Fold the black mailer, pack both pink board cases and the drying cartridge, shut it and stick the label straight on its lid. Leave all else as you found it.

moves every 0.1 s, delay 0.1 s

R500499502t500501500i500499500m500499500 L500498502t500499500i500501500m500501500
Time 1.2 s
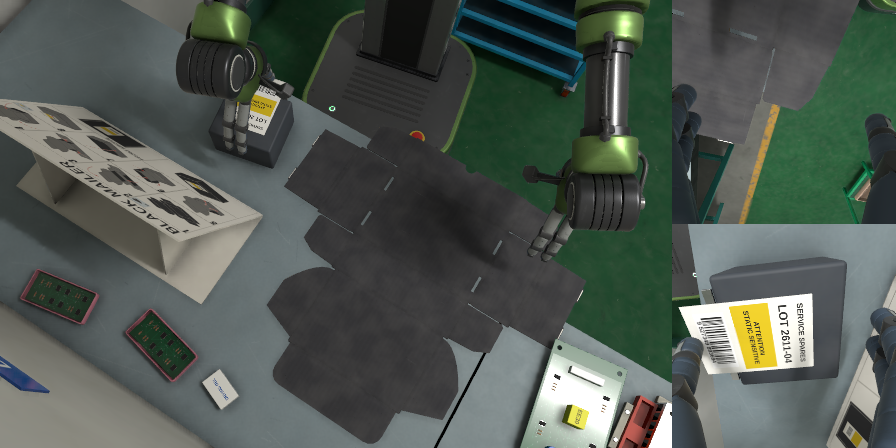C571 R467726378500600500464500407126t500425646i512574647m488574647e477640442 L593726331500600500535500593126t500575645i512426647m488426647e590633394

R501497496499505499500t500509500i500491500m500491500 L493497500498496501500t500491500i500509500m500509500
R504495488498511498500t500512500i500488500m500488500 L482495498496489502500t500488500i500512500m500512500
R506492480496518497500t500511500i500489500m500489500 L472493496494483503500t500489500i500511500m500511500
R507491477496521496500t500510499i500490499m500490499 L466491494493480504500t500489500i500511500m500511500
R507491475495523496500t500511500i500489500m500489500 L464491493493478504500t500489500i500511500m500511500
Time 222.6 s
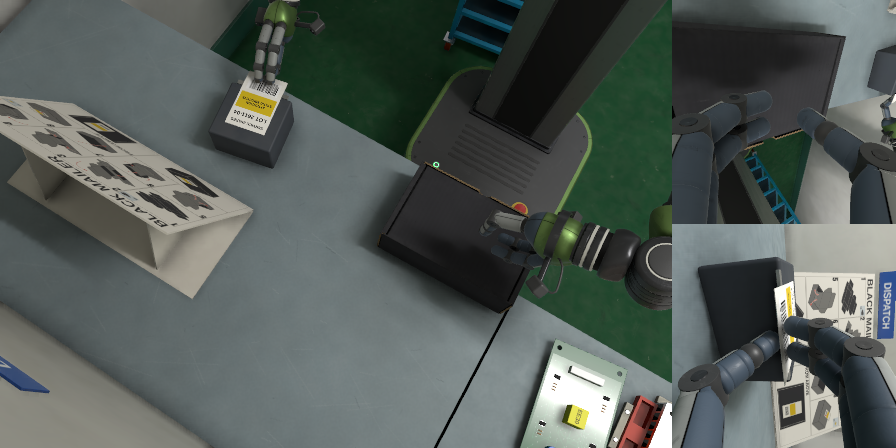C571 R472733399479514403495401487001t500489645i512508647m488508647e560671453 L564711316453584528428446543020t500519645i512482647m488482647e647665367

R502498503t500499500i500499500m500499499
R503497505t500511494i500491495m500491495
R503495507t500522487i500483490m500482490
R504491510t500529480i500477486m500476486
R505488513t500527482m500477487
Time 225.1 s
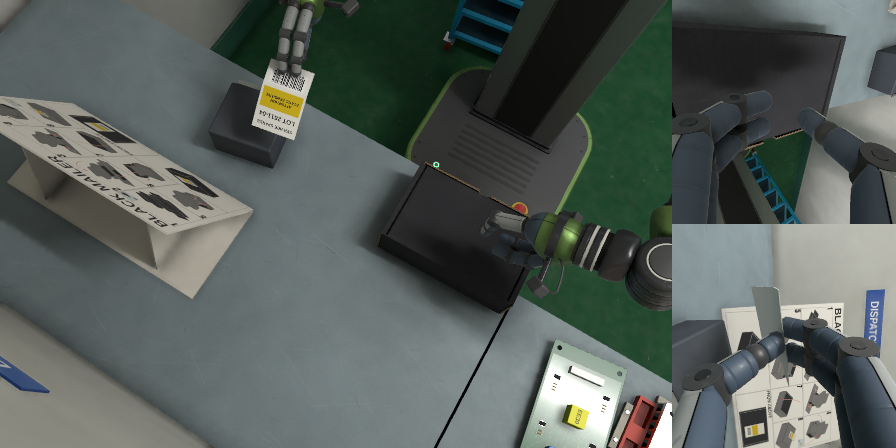C571 R488701380477527407490404475000t500494643i512504646m488505646e581670457 L565711315453584528428446542020t500519645i512482647m488482647e647665367

R536495467502502499500
R543501469
R552507469500502500500
R557510468499503500500
R560512468498503501500
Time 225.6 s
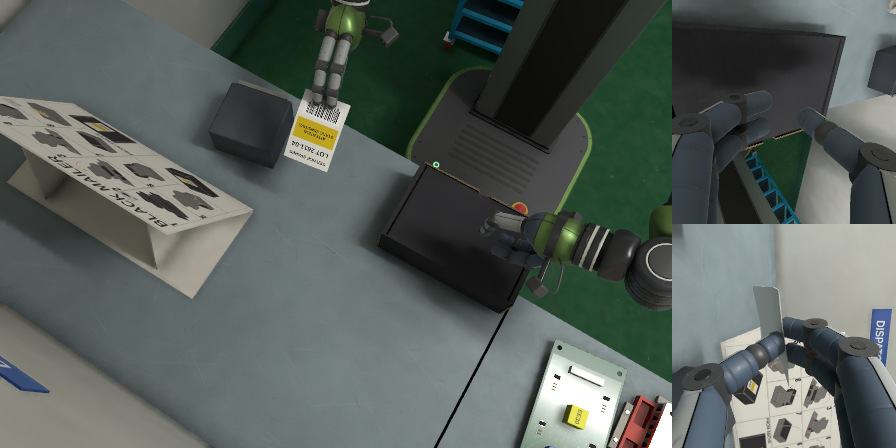C571 R504700366474530408488405472000t500494643i512504646m488505646e585669466 L565711315453584528428446542020t500519645i512482647m488482647e647665367

R561513468498503501500
R561513468498503500500
R561512467498503500500
R561512467498503500500
R561512467498503500500
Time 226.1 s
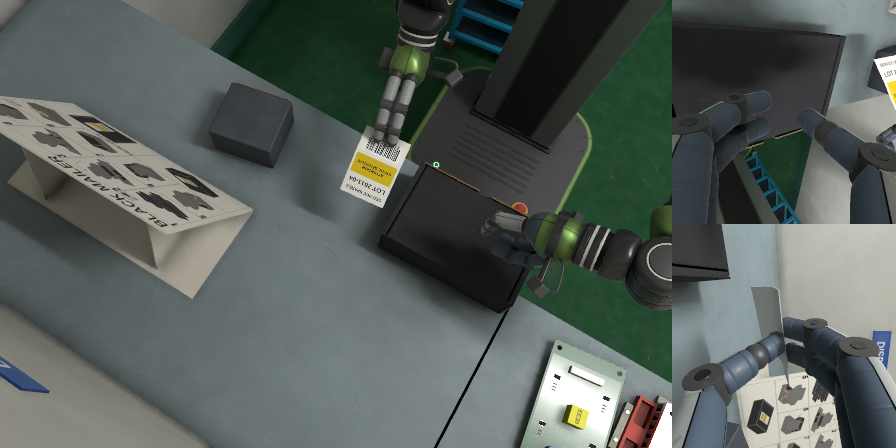C571 R526705354470528409487404474000t500494643i512504646m488505646e582667476 L565711316453584528428446542020t500519645i512482647m488482647e647665367

R562512467498503500500
R561511467
R556511470499502500500
R548512475500502500500
R534513482501502499500
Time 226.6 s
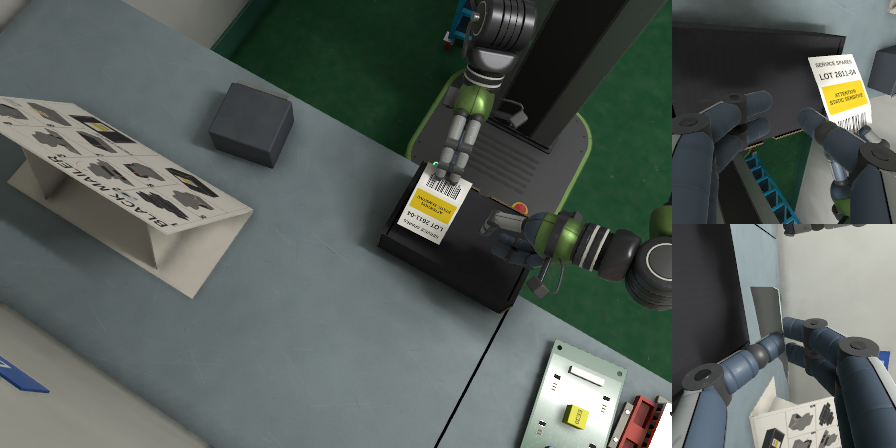C571 R550710340466526410487404477000t500494643i512504646m488505646e570669472 L565711315453584528428446543020t500519645i512482647m488482647e647665367

R521515489502501498500
R510518496504500497500
R504523501507500496500
R502524504510500494500
R503524506514500492500
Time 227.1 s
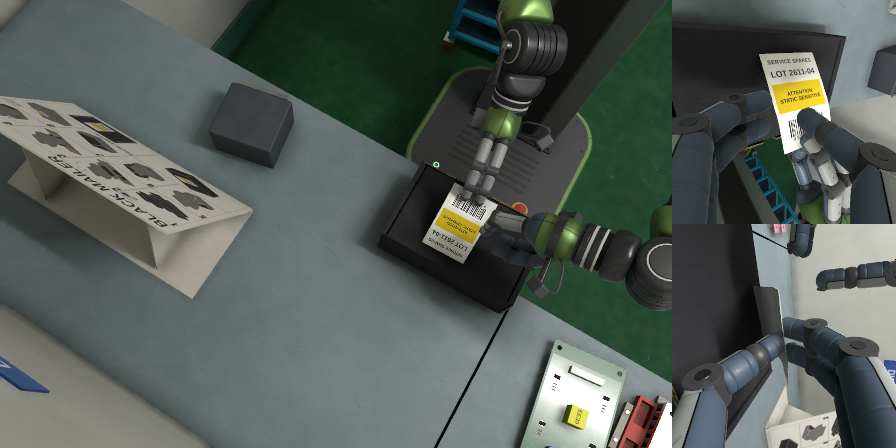C571 R559718336465532412484405472000t500494643i512504646m488505646e568670464 L565711315453584528428446542020t500519645i512482647m488482647e647665367

R503522506517499490500t500523486
R504518506518499489500
R502511504514500491500
R502505503508500495500
hold
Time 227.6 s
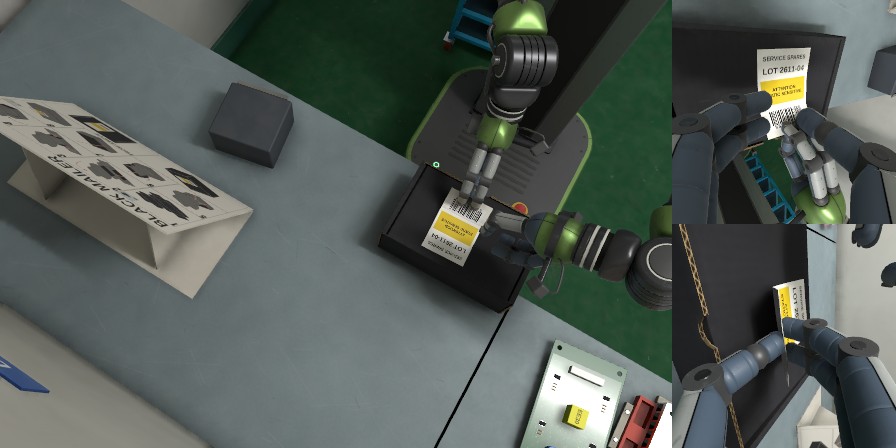C571 R560727337471554421472416453000t500494643i512504646m488505646e569671459 L565711315453584528428446542020t500519645i512482647m488482647e647665367

hold
hold
hold
hold
L487507510500499500500
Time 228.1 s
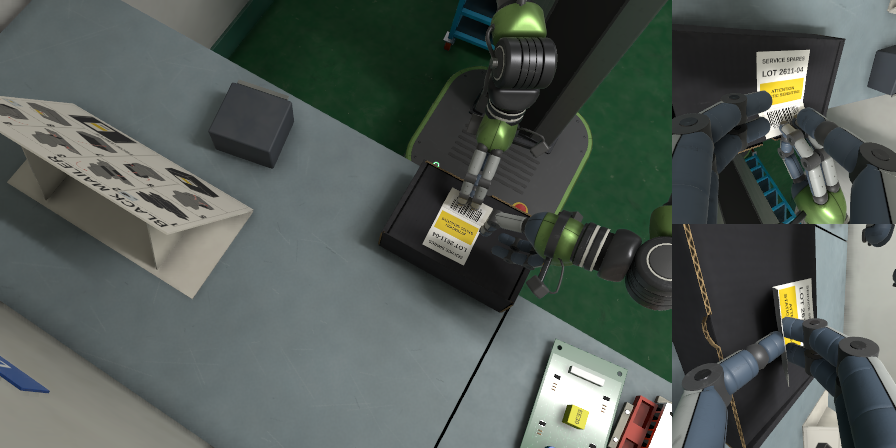C571 R560727338471555422472417452000t500494643i512504646m488505646e569671459 L565711315453584528428446542020t500519645i512482647m488482647e647665367

L473515518
L465521524
L466521523
L475521518
L483522512499500501500
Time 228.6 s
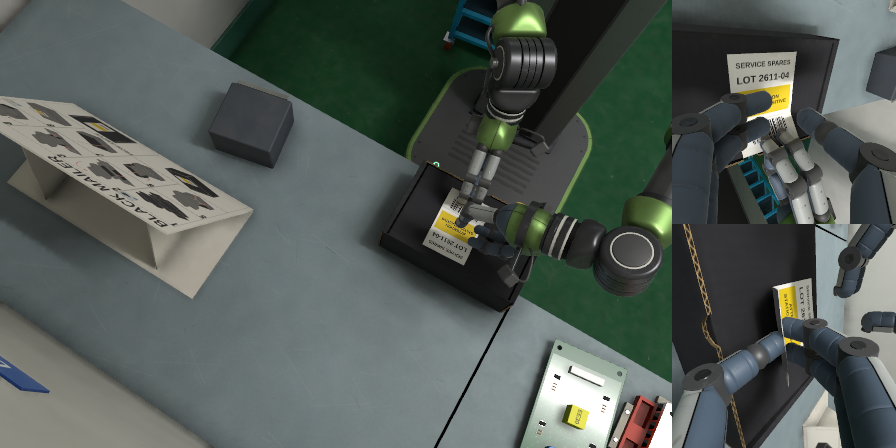C571 R560727338471555422472417452000t500494643i512504646m488505646e569671459 L555716321453584528427446542020t500519645i512482647m488482647e644665368

L490524508
L494525505
L497523504
Rt500523487i500476485m500475485 L499520502
L500513501
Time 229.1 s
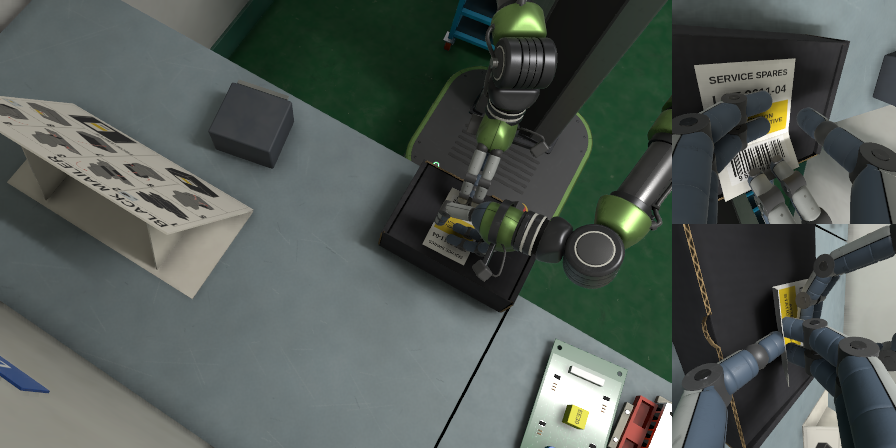C571 R560727338471555422472417452000t500494643i512504646m488505646e569671459 L550726325453584527428445542020t500519645i512482647m488482647e641663367

hold
Li500495502m500495502
Li500493503m500493503
Li500491503m500491503
Li500490504m500490504
Rt500512494i500487494m500487494 Li500489504m500489504
Rt500501500i500499500m500499500 Li500488504m500488504
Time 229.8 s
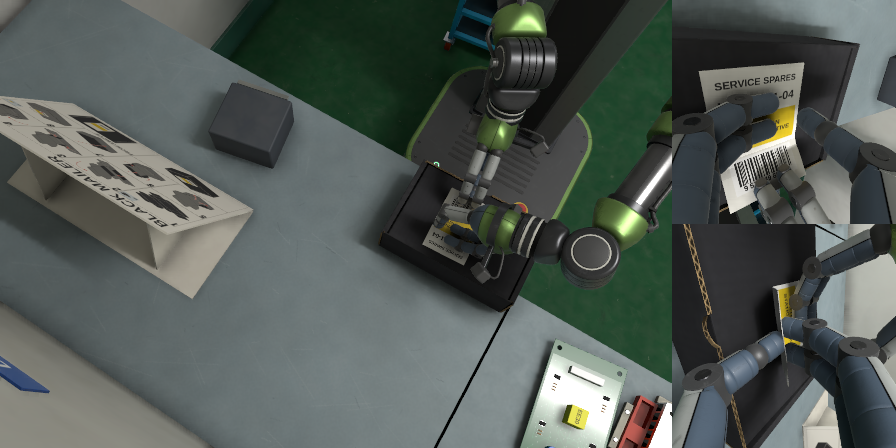C571 R560727338471555422472417452000t500493644i512504646m488505646e569671458 L550728324453584527427446542014t500519645i512488644m488487644e640663366

Rt500498500i500501500m500501500 Li500487504m500487504
Rt500497500i500503500m500503500 Li500486505m500486505
Rt500497499i500504499m500504499 Li500485505m500485505
Rt500495500i500507500m500507500 Li500484505m500485505
Rt500493501i500507500 Lm500485504
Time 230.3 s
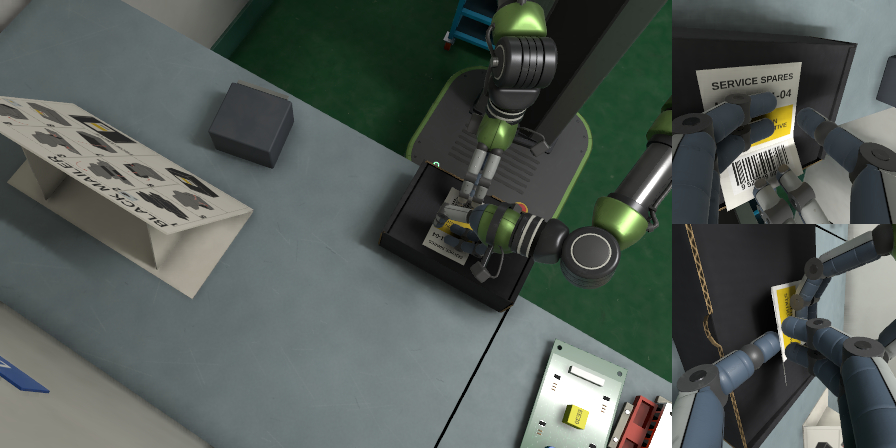C571 R560727338471555422472417452002t500489644i512508646m488508646e569671458 L550728324453584527428446542016t500519645i512486645m488486645e640663366

Rt500493502i500505501m500505501 Li500484504m500484504
R500500500501500499500t500493502i500503501 Li500483504m500483504
R500500500503500498500t500495501 Li500483504m500483505
R501500500505500497500t500495501 Li500482504m500483505
R501500501506500497500 Lm500482505
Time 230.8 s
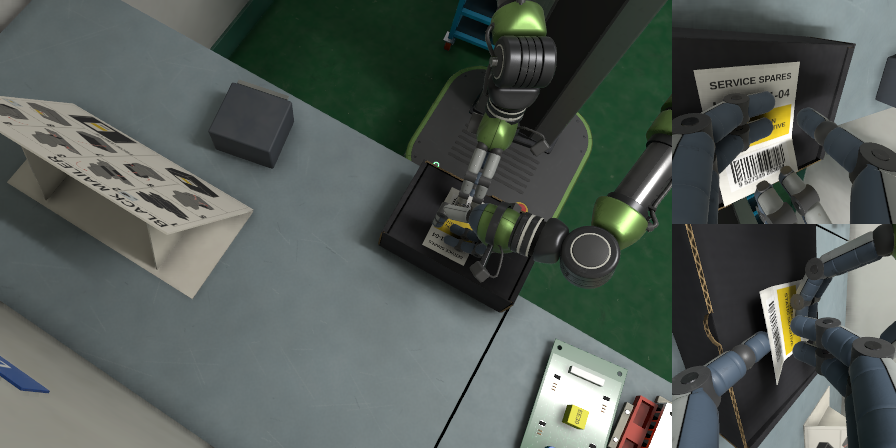C571 R560726338472557423471418451014t500482645i512514647m488514647e569671458 L550727324453584527428446543017t500519645i512484646m488484646e640663366

R502500502507500496500 Li500482504
R502500503508500496500 Li500481504
R503500505507500496500 Lm500481504
R504500506506500496500t500499500 Lm500481505
R505500508 Li500480505
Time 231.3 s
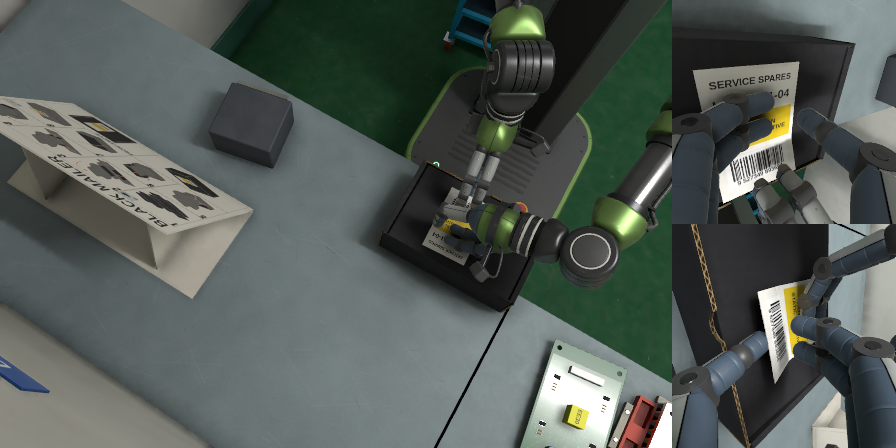C571 R560727338475565428467425443016t500481646i512514647m488514647e569671454 L550727324453584527428446542018t500519645i512484646m488484646e640663366

R506500509t500499500 Lm500480505
R506499509t500499500 Li500479505
Rt500499500 Lm500479504
Li500479504
R501499502t500501500 Li500479504m500479504
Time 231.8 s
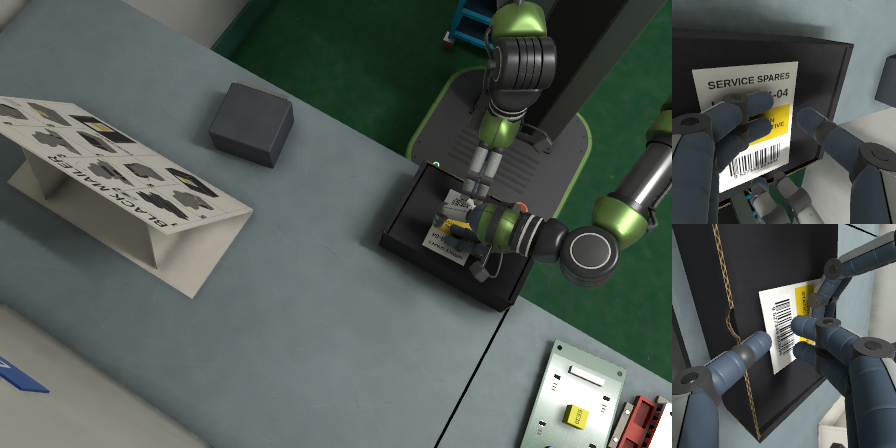C571 R562727341476567430466427441016t500481646i512514647m488514647e569671455 L550727324453584527428446542019t500519645i512483647m488483646e640663366

Rt500503500 Li500479504
hold
Li500479504
hold
Lm500479504
R499501499
hold
Li500478503
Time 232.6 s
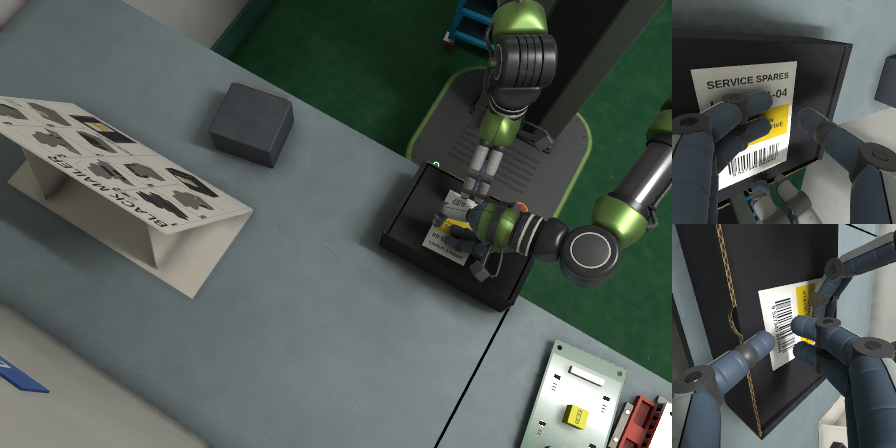C571 R562727341476567430465427441013t500484646i512514647m488514647e569671456 L550727324452584527428445543019t500519645i512483647m488483647e640663366

hold
hold
R505498506 L496508497i500478504
R509495514 L489506494m500479504
R509493520 L483506495m500479504
R504490523 L480507500
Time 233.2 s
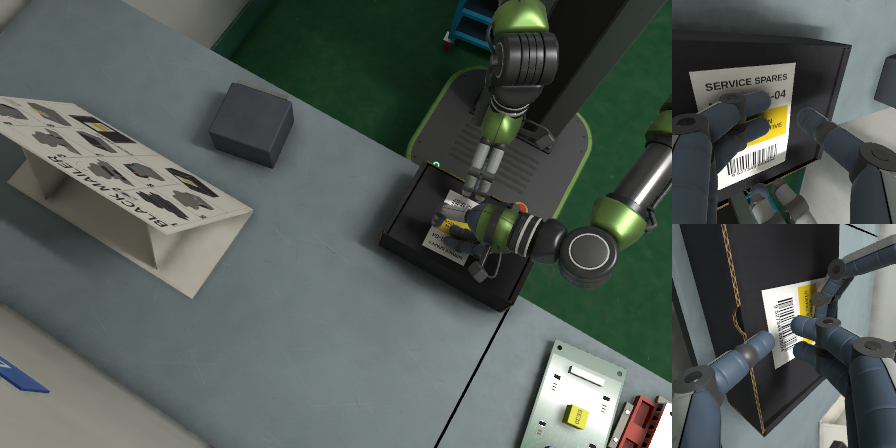C571 R563726343476567430465427441013t500484646i512514647m488514647e569671457 L549727324453584527428446542021t500519645i512481647m488481647e639662365

R497486529 L486508508i500482503m500483503
R491481536 L493509514i500485503m500486503
R489477542 L502511522i500488503m500488503
R489476544 L509512528i500491503m500491502
R492482533 L515512533i500493503m500493502
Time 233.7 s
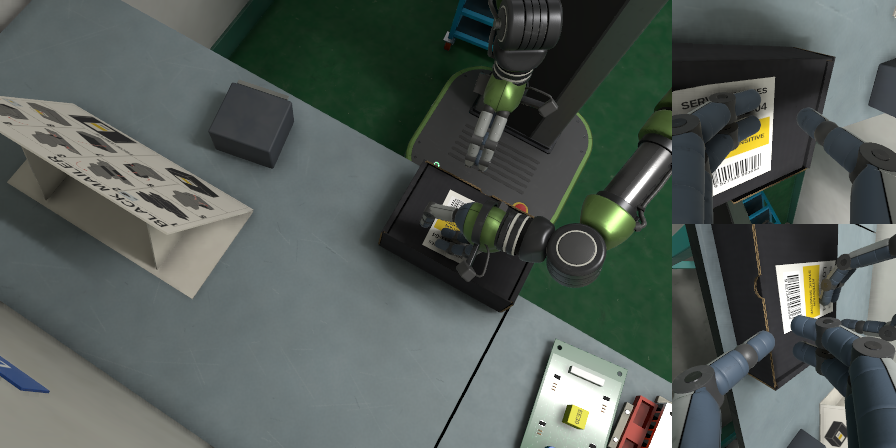C571 R562719357476567430465427441013t500484646i512514647m488514647e569669474 L545726325453584525427446543027t500519645i512475648m488475648e638663367

L517511534i500492503m500493502
L518511534i500492503m500493503
L518510530i500492503m500493503
L518509522m500492502
L519508512i500490502m500492502
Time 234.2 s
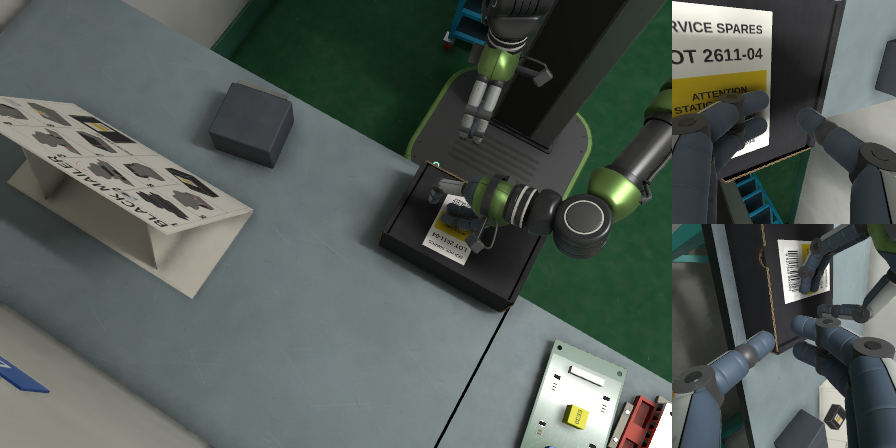C571 R560716363476567430465427441013t500484646i512514647m488514647e570668478 L549727336452584526428446543021t500519645i512481648m488480648e645667375

L523508501i500490502
L526507493
L528506489
L527505487i500487503
L519505485i500486503m500488502
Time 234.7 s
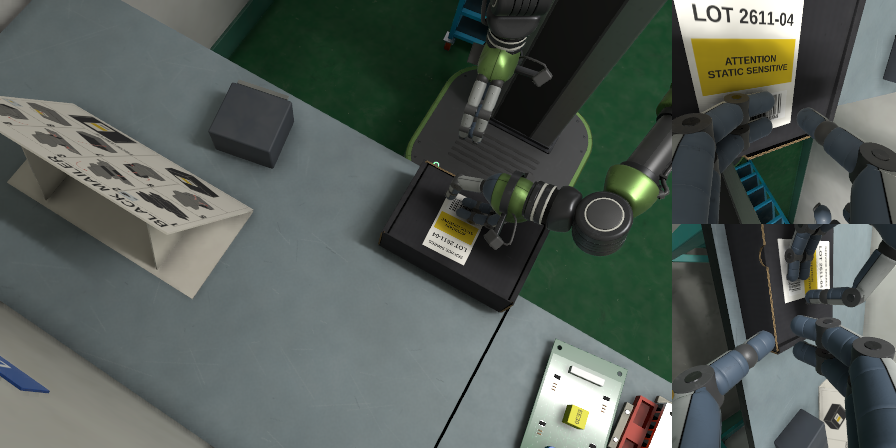C571 R560716364476567430465427441013t500484646i512514647m488514647e570667478 L557728336452584527428445543018t500519645i512484647m488484647e649668378

L508505483
L497504480i500485503m500487502
L490504477
R500500500 L486504475i500485503m500487503
L485504473i500485503
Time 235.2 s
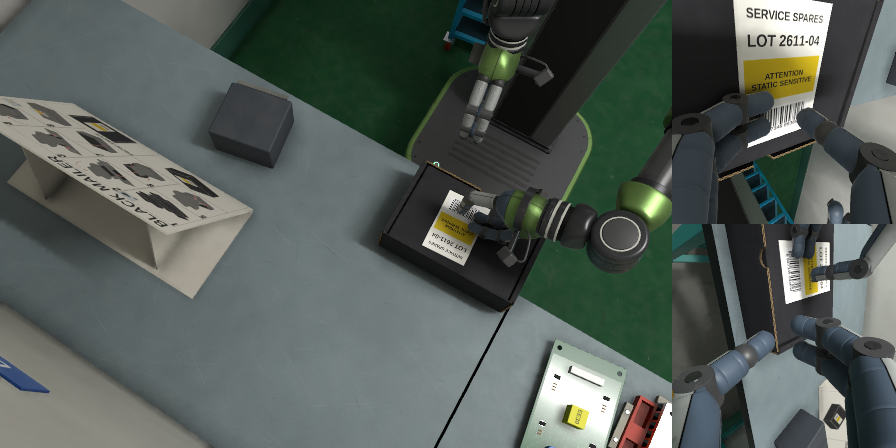C571 R561716364476567430465427441013t500484646i512514647m488514647e570667478 L560728329452584527428445542019t500519645i512483646m488482646e648667374

L484504472
L485504473i500485503
L489504481
L494505489
hold
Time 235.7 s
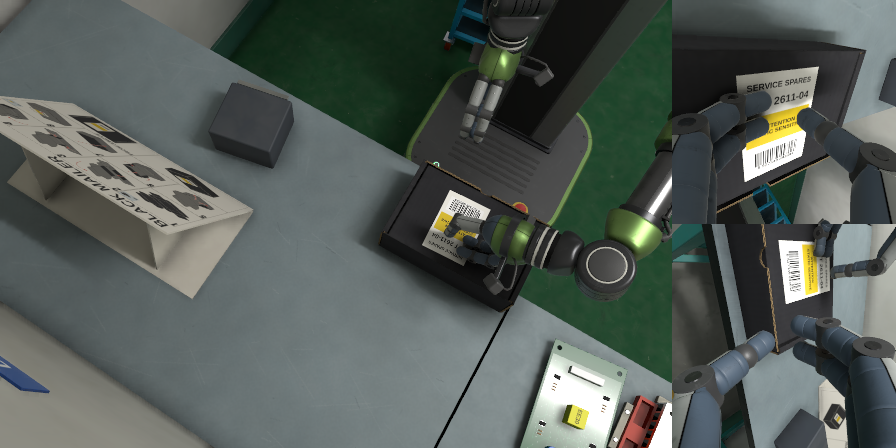C571 R561716364476567430465427441013t500484646i512514647m488514647e570667478 L554727319453584527428446542021t500519645i512482646m488481647e640662362

Lm500490503
Li500486504
hold
L501499500i500487504
L502488500m500491502
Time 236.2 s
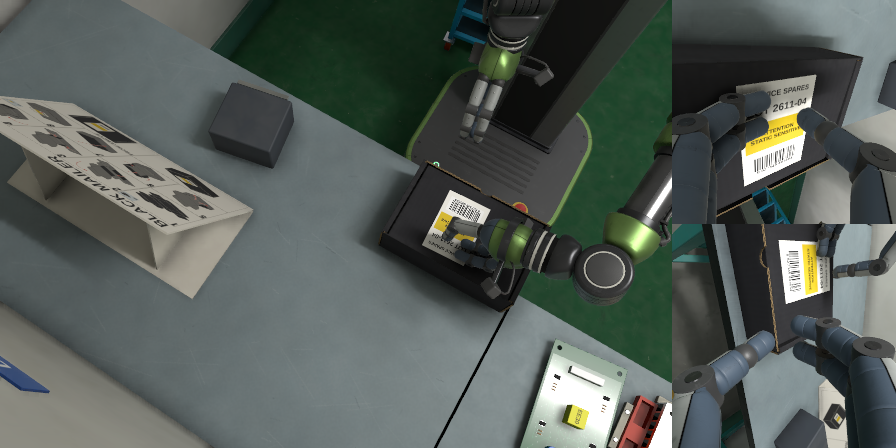C571 R561716364476567430465427441013t500484646i512514647m488514647e570667478 L553727318453584527428446542021t500519645i512481647m488481647e640661362

L506478500m500492502
L514472499m500496501
L525468497i500503499m500506499
L538467495i500510497m500508498
L547465492i500511497m500508498
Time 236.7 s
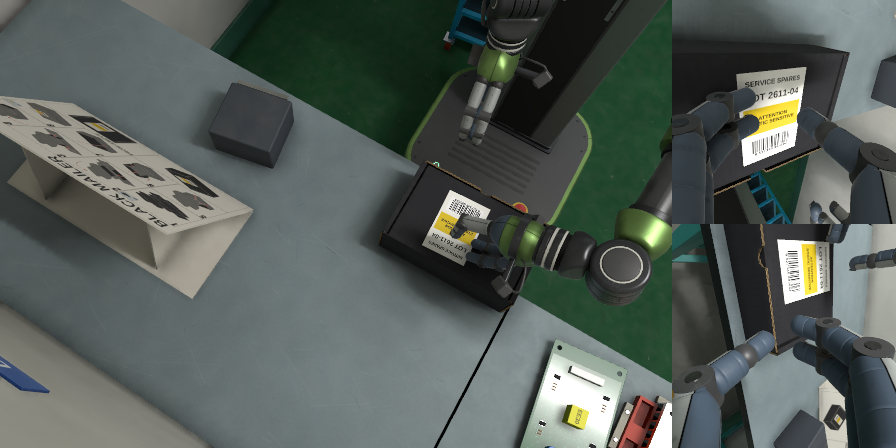C571 R560716363476567430465427441013t500484646i512514647m488514647e570667478 L557719317453584527427446542030t500519645i512470650m488474649e643664365

L552464490i500508497
L545469490i500504499
L529480494
hold
hold
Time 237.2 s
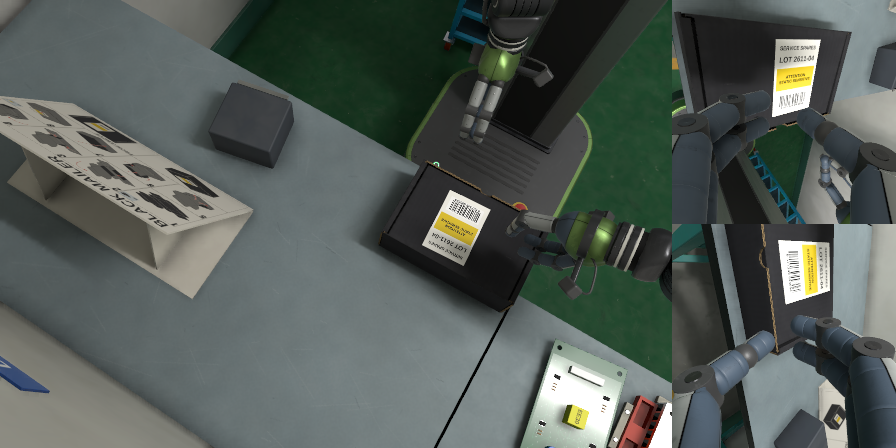C571 R561716363476567430465427441013t500484646i512514647m488514647e570667478 L574707314452584527428445542020t500519645i512481647m488481647e651666369

hold
hold
hold
hold
hold
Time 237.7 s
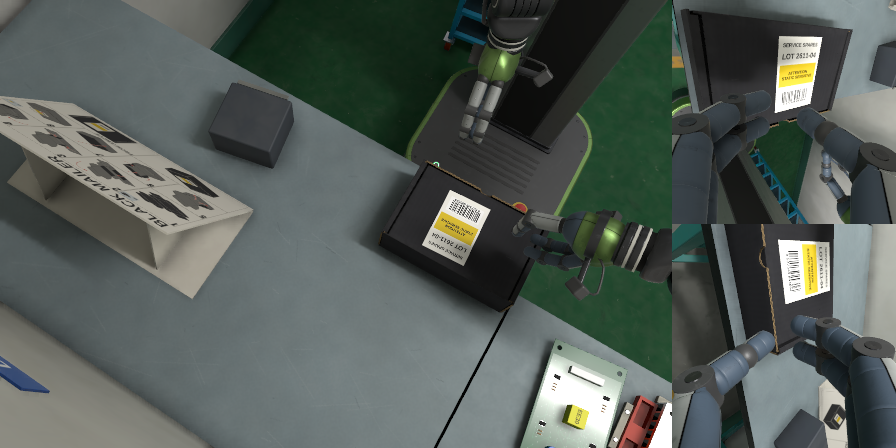C571 R560716363476567430465427441013t500484646i512514647m488514647e570667478 L575706314453584527428446542020t500519645i512482647m488481647e651666369

hold
hold
hold
hold
hold
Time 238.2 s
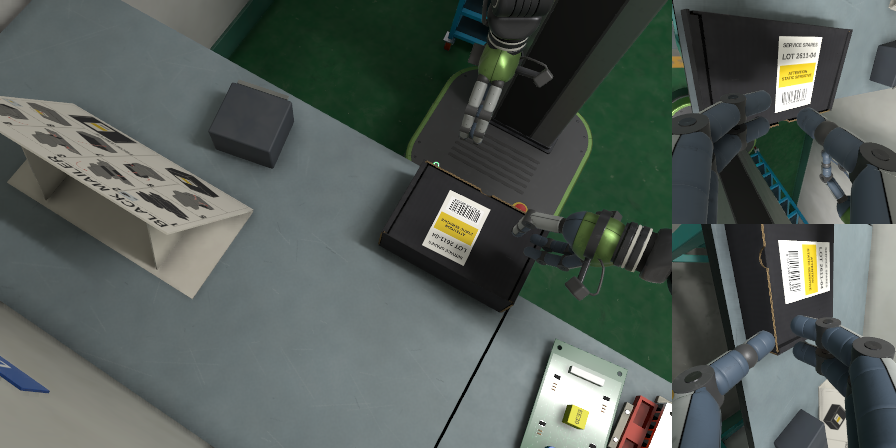C571 R560716363476567430465427441013t500484646i512514647m488514647e570667478 L575706314453584527428446542020t500519645i512482647m488481647e651666369

done
